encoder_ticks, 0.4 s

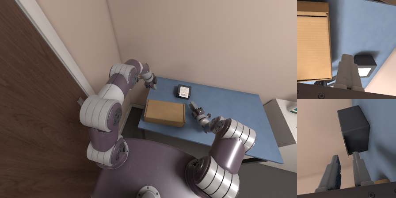R joints 22 76 55 32 -56 -77 -74, 584 -211 877, 85 52 -7, -8 1 -100, 26. L joints -1 25 54 51 28 40 -111, 565 109 1016, 20 -31 -93, 98 -1 21, 0. Torso joints 814. Base. Camera 13 16 1679, 55 14 -82, 24 -97 0
2303,2915,2679,2411,1413,1176,1209,26,2033,2338,2667,2625,2367,2507,783,0,814,0,0,2048

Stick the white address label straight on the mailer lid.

2259,3001,2613,2348,1454,1171,1212,26,2033,2337,2667,2626,2367,2507,783,3,814,0,0,2048
